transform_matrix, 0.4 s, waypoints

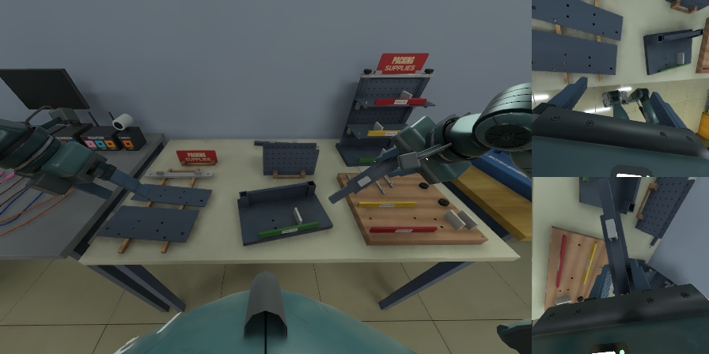R 440 -285 219, 59 8 -80, 63 59 52, 33. L 365 294 209, 25 -34 -91, -21 -93 29, 110. Base. Head 0 42. Camera 113 0 477, 74 0 -67, 0 -100 0
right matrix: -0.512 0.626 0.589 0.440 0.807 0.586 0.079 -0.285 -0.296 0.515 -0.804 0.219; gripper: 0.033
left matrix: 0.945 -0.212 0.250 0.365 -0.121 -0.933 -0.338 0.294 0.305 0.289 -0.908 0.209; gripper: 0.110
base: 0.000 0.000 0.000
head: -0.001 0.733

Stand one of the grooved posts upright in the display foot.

right matrix: -0.653 0.273 0.707 0.458 0.495 0.860 0.126 -0.167 -0.573 0.432 -0.696 0.226; gripper: 0.000
left matrix: 0.945 -0.213 0.249 0.365 -0.121 -0.933 -0.338 0.294 0.305 0.290 -0.907 0.209
